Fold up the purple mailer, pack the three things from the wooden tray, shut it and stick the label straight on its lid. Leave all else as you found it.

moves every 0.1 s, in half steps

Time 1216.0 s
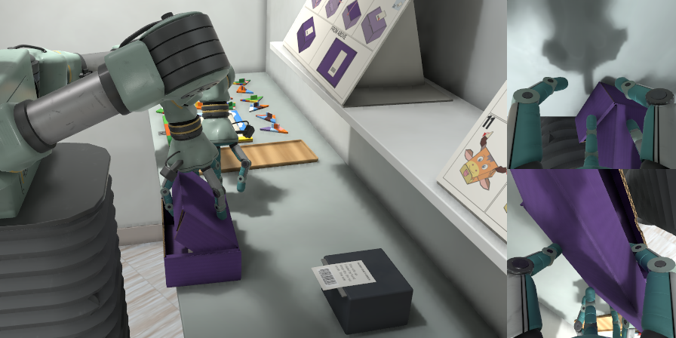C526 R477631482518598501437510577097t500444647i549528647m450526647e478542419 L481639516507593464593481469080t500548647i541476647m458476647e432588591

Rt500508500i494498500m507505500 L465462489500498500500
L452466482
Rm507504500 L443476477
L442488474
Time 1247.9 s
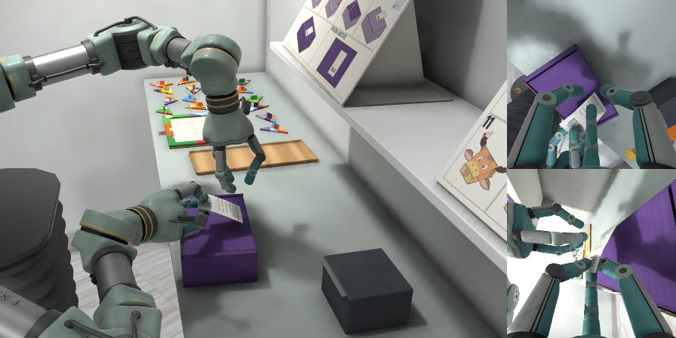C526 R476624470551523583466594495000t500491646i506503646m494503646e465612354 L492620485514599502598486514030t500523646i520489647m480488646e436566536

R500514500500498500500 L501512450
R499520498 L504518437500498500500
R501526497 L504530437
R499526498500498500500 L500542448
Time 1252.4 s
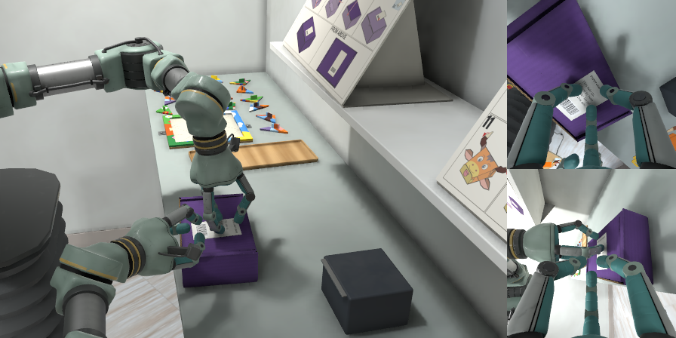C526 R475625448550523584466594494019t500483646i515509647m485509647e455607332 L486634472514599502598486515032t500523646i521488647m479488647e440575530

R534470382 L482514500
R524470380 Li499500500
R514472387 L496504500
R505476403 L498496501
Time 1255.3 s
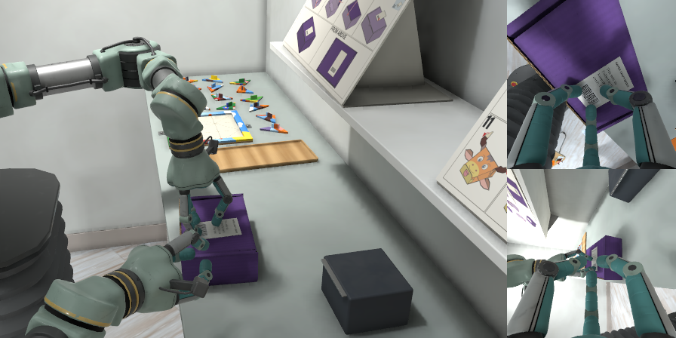C526 R480619422550523584466594495019t500483646i515509647m485509647e433593306 L477634471514599502598486515033t500523646i520486648m479487647e438576533

L493442548i501500500m499500500
L488440578i500502499m501502499
L484448605i499503499
L482458624
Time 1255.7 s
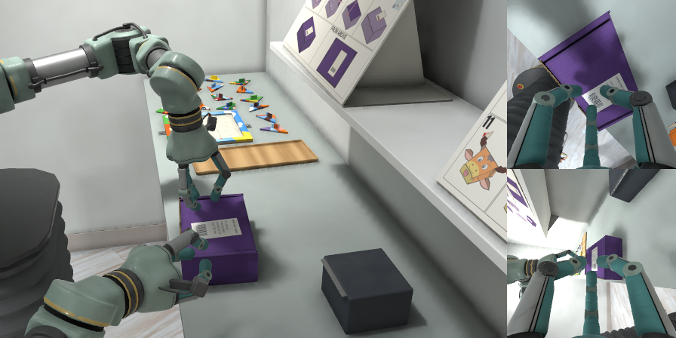C526 R480619422550523584466594495019t500483646i515509647m485509647e433592306 L475625483514599502598486515031t500523646i520488647m479488647e433570541

L482464633
L481468631
L482470624
L485476602
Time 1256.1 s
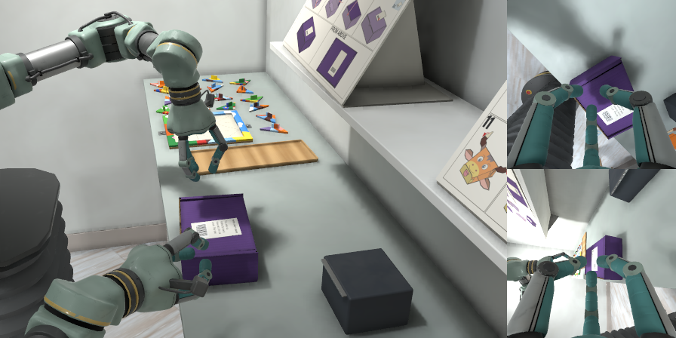C526 R480619423550523584466594494019t500483646i515509647m485509647e433592306 L473621502514599501598486515031t500523646i520488647m479488647e421567554

L488480578
L492488547
L495492525
hold
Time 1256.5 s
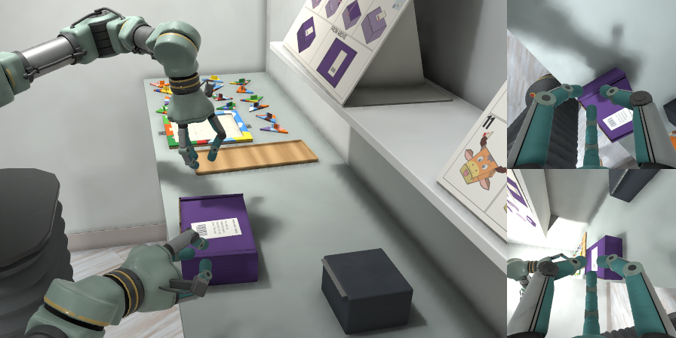C526 R480619423550523584466594494019t500483646i515509647m485509647e433592306 L472619510514599502598486515031t500523646i520488647m479488647e415566559

hold
hold
hold
R496494497t500491500i507504500m493504500 L497494504t500509500i508496500m493496500
R499490494t500483500i515508500m485508500 L497488508t500517500i515492500m486492500
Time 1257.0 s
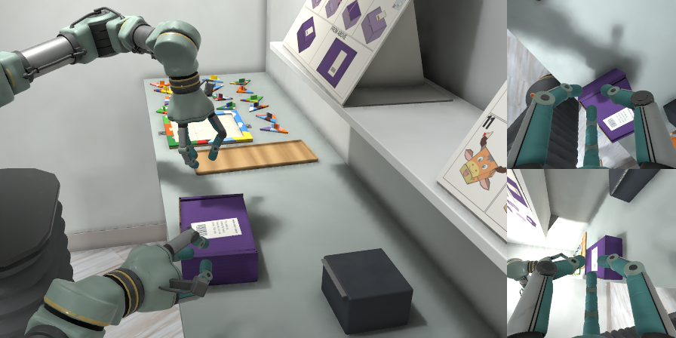C526 R480619422550523584466594494026t500478647i518510647m482511647e433592306 L472619511514599502598486515039t500528647i523487647m477487647e414566560

R503484487t500483500i515508500m485508500 L495480516i514492500m486492500
R505478484t500490500i510506500m490506500 L494474523t500509500
R504474478 L493468530
R500472473 L492466533m499499500
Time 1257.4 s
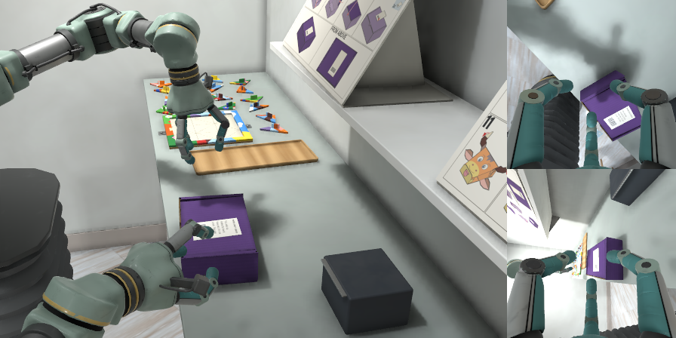C526 R480616420550523584466594494054t500465647i530517647m470518647e431590305 L471615514514599502598486515064t500540647i535480647m465480647e412564561

R499470471 L493462535
R499468471 L493462535
R500470473 L493464535
R501470475 L492466533
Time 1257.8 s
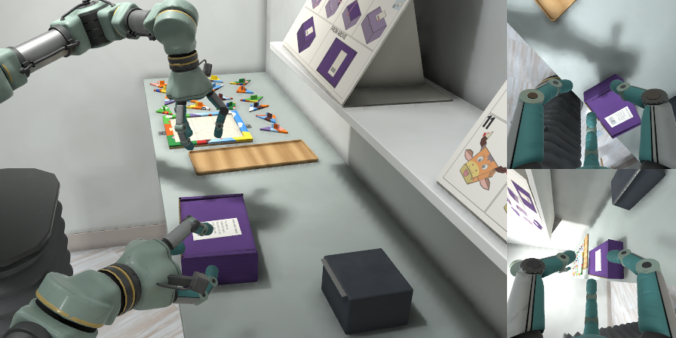C526 R481612415550523584466594494055t500465647i531518647m469518647e427586302 L470610520514599502598486515065t500540647i535480647m465480647e409561563

R501476479 L494472528
R501482484 L495476521
R500488491
hold
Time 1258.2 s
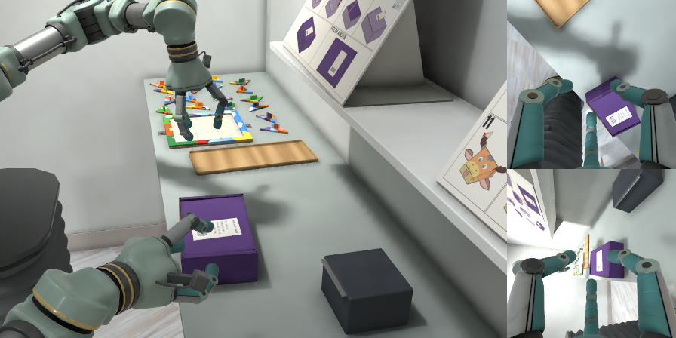C526 R481609413550523584466594494055t500465647i531518647m469518647e424584300 L470606523514599502598486515065t500540647i535480647m465480647e406559564

hold
R497496499
hold
hold
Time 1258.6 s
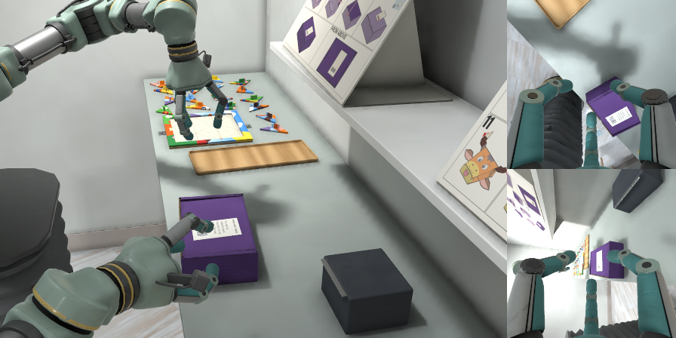C526 R481609413550523584466594494055t500465647i531518647m469518647e423584300 L470606523514599502598486515065t500540647i535480647m465480647e406559564

hold
hold
hold
hold
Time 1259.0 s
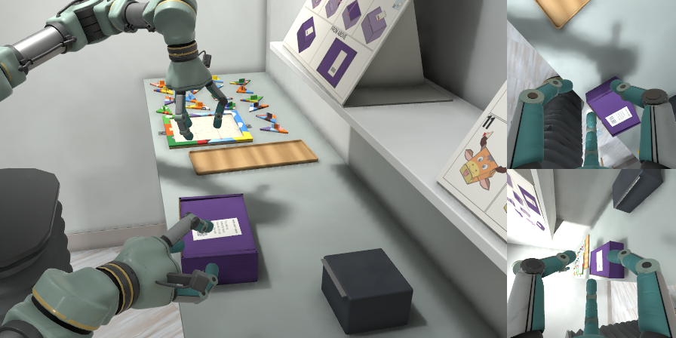C526 R481609413550523584466594494055t500465647i531518647m469518647e423584300 L470606523514599502598486515065t500540647i535480647m465480647e406559564

done
